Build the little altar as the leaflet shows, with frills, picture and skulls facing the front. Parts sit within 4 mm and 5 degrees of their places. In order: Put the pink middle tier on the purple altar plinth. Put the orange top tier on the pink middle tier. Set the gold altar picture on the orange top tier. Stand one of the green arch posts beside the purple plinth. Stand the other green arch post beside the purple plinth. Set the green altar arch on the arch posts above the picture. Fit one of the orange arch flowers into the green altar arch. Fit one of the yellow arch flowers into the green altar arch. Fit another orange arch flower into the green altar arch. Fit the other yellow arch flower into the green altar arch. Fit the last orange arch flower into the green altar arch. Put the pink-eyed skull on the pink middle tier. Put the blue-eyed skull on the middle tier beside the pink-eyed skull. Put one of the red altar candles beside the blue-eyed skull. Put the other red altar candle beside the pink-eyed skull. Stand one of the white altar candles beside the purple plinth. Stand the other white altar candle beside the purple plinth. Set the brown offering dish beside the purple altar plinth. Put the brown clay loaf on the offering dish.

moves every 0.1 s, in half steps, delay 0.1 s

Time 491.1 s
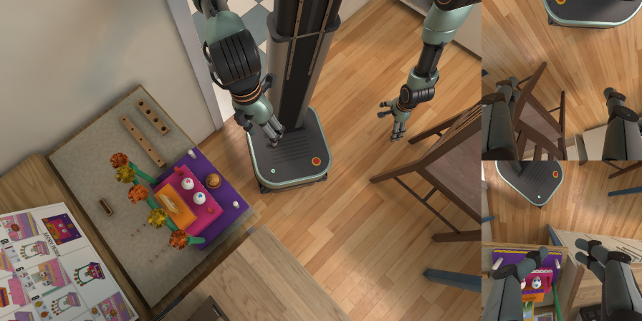C572 R504644307519597483581475447040t500471646i512528646m488528646e470593393 L632742361511599506480496598126t500575645i512426647m488426647e613608377

hold
hold
hold
hold
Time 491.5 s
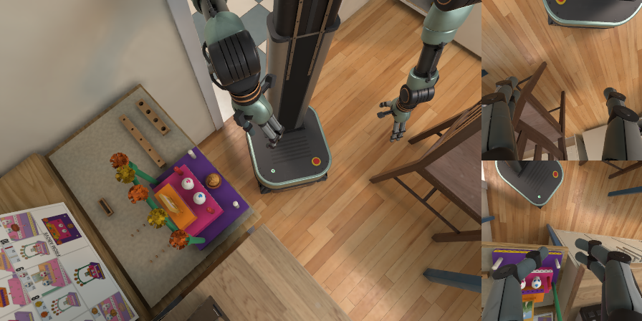C572 R504644307519597483581475447040t500471646i512528646m488528646e470593393 L632742361511599506480496598126t500575645i512426647m488426647e613608377

hold
hold
hold
hold
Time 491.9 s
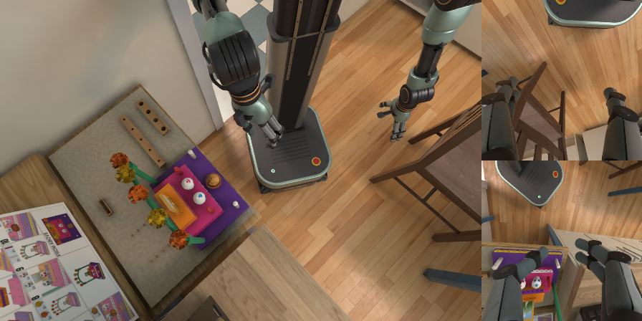C572 R504644307519597483581475447040t500471646i512528646m488528646e470593393 L632742360511599506480496598126t500575645i512426647m488426647e613608377

hold
hold
hold
hold
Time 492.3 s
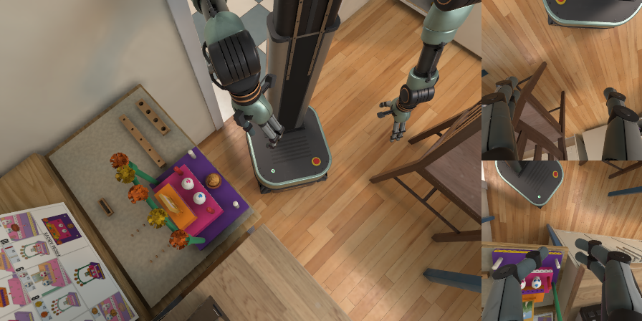C572 R504644307519597483581475447040t500471646i512528646m488528646e470593393 L632742361511599506480496598126t500575645i512426647m488426647e613608377

done
